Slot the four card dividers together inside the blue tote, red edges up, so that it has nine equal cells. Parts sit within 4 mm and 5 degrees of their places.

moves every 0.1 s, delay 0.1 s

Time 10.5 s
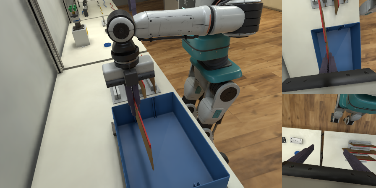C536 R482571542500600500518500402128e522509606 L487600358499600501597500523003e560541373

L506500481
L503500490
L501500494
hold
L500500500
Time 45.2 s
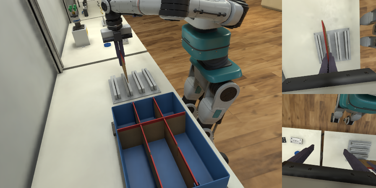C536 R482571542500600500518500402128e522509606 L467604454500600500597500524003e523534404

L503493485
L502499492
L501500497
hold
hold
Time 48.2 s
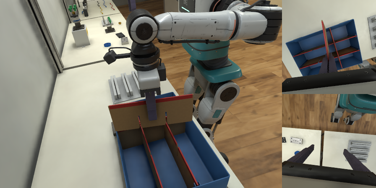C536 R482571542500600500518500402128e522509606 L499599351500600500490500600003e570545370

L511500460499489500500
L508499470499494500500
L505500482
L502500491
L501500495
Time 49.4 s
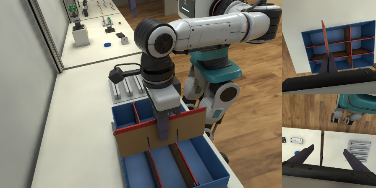C536 R482571542500600500518500402128e522509606 L504600334500600500477500597003e569544370

L501513499
L500513500
L500514500
L500516500
L500521500
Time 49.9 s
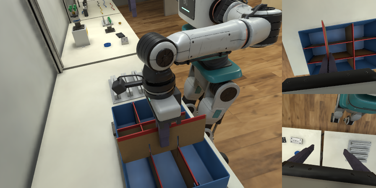C536 R482571542500600500518500402128e522509606 L505607334501600500477500597003e570546369

L500526500
L500529500
L500530500
L500529500
L500527500500499501500
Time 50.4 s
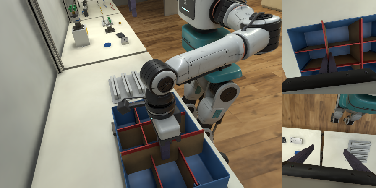C536 R482571542500600500518500402128e522509606 L505622334501600500477500597003e571551369

L500520500
L500513500
L500506500
hold
hold
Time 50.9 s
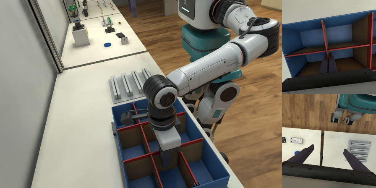C536 R482571542500600500518500402128e522509606 L505630334500600500476500597003e571553368

L500501499500500500513
hold
hold
hold
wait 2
L500498500500500500516
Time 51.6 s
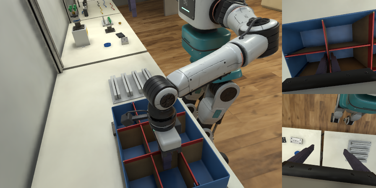C536 R482571542500600500518500402128e522509606 L505630334500600500476500597016e571553368

L500492500
L500483500
L500470501e502488501
L500459501
L502453503
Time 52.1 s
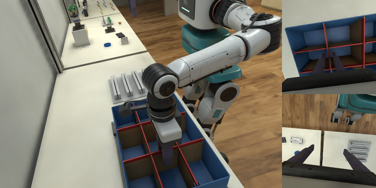C536 R482571542500600500518500402128e522509606 L505620334500600500476500597032e571551369

L505453507
L511461515
L516471522
L515482519
L510491512
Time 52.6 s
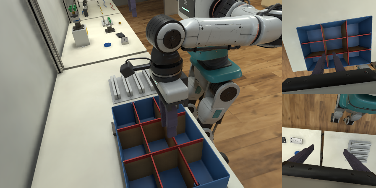C536 R482571542500600500518500402128e522509606 L510599341499600499476501597032e578547368

L505497507
L503499504
hold
hold
hold
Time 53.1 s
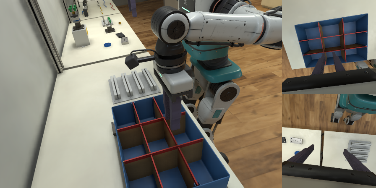C536 R482571542500600500518500402128e522509606 L512598344500600500476500597032e581548368

hold
hold
hold
hold
hold
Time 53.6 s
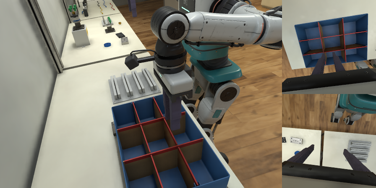C536 R482571542500600500518500402128e522509606 L512598344500600500476500597032e581548368

hold
hold
hold
hold
hold
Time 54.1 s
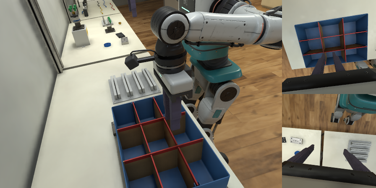C536 R482571542500600500518500402128e522509606 L512598344500600500476500597032e581548368

done
